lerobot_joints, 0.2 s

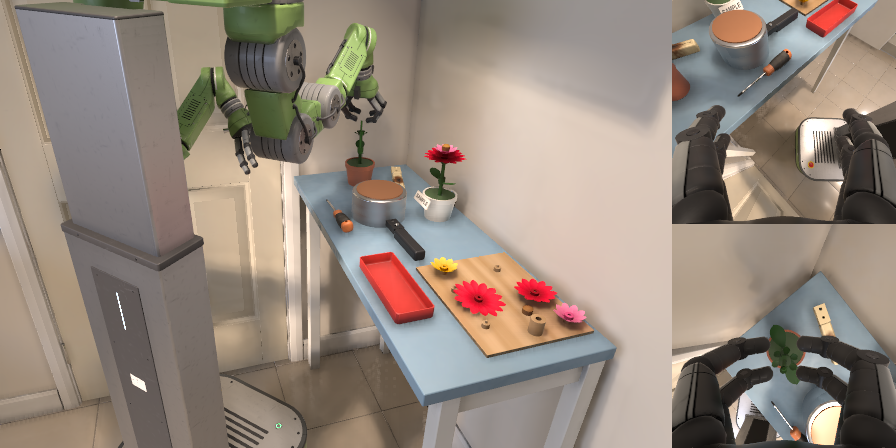R joints -9 18 67 31 41 -118 129, 674 -95 206, 34 9 -94, 18 -98 -2, 25, tips 18 -21 130, 18 21 131, -18 21 130, -18 -20 131. L joints 2 -25 44 107 158 162 134, 365 37 150, -1 -69 -73, -100 0 2, 126, tips 18 74 147, 18 -74 147, -18 -74 147, -18 74 147. Torso joints 735. Base. Camera -639 -762 644, 76 44 -48, 51 -86 2
{"right_j1.pos": -9.1, "right_j2.pos": 17.9, "right_j3.pos": 66.9, "right_j4.pos": 31.2, "right_j5.pos": 41.3, "right_j6.pos": -117.5, "right_j7.pos": 128.8, "right_grip.pos": 20, "right_thumb_x.pos": 18.4, "right_thumb_y.pos": -20.8, "right_thumb_z.pos": 130.5, "right_index_x.pos": 18.4, "right_index_y.pos": 20.6, "right_index_z.pos": 130.6, "right_middle_x.pos": -18.4, "right_middle_y.pos": 20.6, "right_middle_z.pos": 130.5, "right_ring_x.pos": -18.4, "right_ring_y.pos": -20.3, "right_ring_z.pos": 130.7, "left_j1.pos": 2.4, "left_j2.pos": -24.8, "left_j3.pos": 43.9, "left_j4.pos": 107.4, "left_j5.pos": 158.0, "left_j6.pos": 162.3, "left_j7.pos": 133.9, "left_grip.pos": 100, "left_thumb_x.pos": 18.4, "left_thumb_y.pos": 74.0, "left_thumb_z.pos": 146.6, "left_index_x.pos": 18.4, "left_index_y.pos": -74.1, "left_index_z.pos": 146.5, "left_middle_x.pos": -18.4, "left_middle_y.pos": -74.1, "left_middle_z.pos": 146.5, "left_ring_x.pos": -18.4, "left_ring_y.pos": 74.1, "left_ring_z.pos": 146.5, "t1.pos": 734.6, "forward.pos": 0.0, "left.pos": 0.0, "turn_left.pos": 0.0}

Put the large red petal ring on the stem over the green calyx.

{"right_j1.pos": -9.1, "right_j2.pos": 20.1, "right_j3.pos": 68.6, "right_j4.pos": 29.1, "right_j5.pos": 43.0, "right_j6.pos": -120.5, "right_j7.pos": 130.5, "right_grip.pos": 21, "right_thumb_x.pos": 18.4, "right_thumb_y.pos": -21.0, "right_thumb_z.pos": 130.7, "right_index_x.pos": 18.4, "right_index_y.pos": 21.2, "right_index_z.pos": 131.0, "right_middle_x.pos": -18.4, "right_middle_y.pos": 20.5, "right_middle_z.pos": 130.6, "right_ring_x.pos": -18.4, "right_ring_y.pos": -20.4, "right_ring_z.pos": 130.9, "left_j1.pos": 2.4, "left_j2.pos": -24.7, "left_j3.pos": 43.9, "left_j4.pos": 107.4, "left_j5.pos": 158.0, "left_j6.pos": 162.2, "left_j7.pos": 133.9, "left_grip.pos": 100, "left_thumb_x.pos": 18.4, "left_thumb_y.pos": 74.0, "left_thumb_z.pos": 146.6, "left_index_x.pos": 18.4, "left_index_y.pos": -74.1, "left_index_z.pos": 146.5, "left_middle_x.pos": -18.4, "left_middle_y.pos": -74.1, "left_middle_z.pos": 146.5, "left_ring_x.pos": -18.4, "left_ring_y.pos": 74.1, "left_ring_z.pos": 146.5, "t1.pos": 734.6, "forward.pos": 0.0, "left.pos": 0.0, "turn_left.pos": 0.0}
